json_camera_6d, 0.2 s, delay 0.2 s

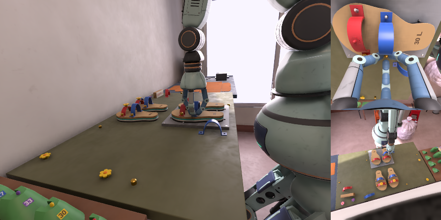R 107 7 626, 8 95 29, 64 18 -75, 12, tips 0 -14 146, 13 8 146, -11 6 145. Base. Camera 254, -8 -95 -29
{"arm": {"position": [0.107, 0.007, 0.626], "rotation": [0.765, -0.248, 0.595, 0.640, 0.178, -0.748], "gripper": 0.012, "thumb": [0.000, -0.014, 0.146], "index": [0.013, 0.008, 0.146], "middle": [-0.011, 0.006, 0.145]}, "base": [0.000, 0.000, 0.000]}

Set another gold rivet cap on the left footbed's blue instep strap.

{"arm": {"position": [0.109, -0.002, 0.623], "rotation": [0.765, -0.248, 0.595, 0.640, 0.178, -0.748], "gripper": 0.019, "thumb": [0.000, -0.019, 0.146], "index": [0.015, 0.009, 0.146], "middle": [-0.014, 0.009, 0.145]}, "base": [0.000, 0.000, 0.000]}
